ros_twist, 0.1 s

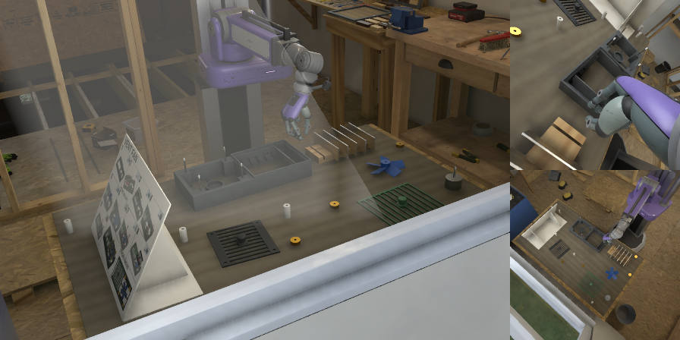R 570 87 115, -2 26 -97, 26 -93 -26, 15, tips 15 33 122, 24 62 123, 6 62 123, -8 31 77, -18 31 66. Base. Camera 2099 -446 870, -85 20 -48, 27 96 -7

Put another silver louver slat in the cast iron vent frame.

twist: {linear: {x: -0.045, y: 0.217, z: -0.005}, angular: {x: -0.64, y: -0.09, z: -0.19}}
gripper: {position: 0.015}
thumb: {thumb_x: 0.000, thumb_y: 0.000, thumb_z: 0.000}
index: {index_x: 0.000, index_y: 0.000, index_z: 0.000}
middle: {middle_x: 0.000, middle_y: 0.000, middle_z: 0.000}
ring: {ring_x: 0.000, ring_y: 0.000, ring_z: 0.000}
little: {little_x: 0.000, little_y: 0.000, little_z: 0.000}
cmd_vel: {linear: {x: 0.000, y: 0.000}, angular: {z: 0.00}}
